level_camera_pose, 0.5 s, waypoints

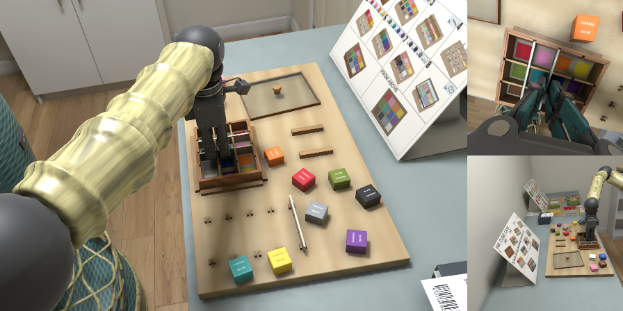R -99 629 652, 0 100 1, 13 1 -99, 12. Camera 691, -7 71 70, 99 10 0
R475657413500600501513501401012

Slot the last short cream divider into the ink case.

R482648404500600501536501407009
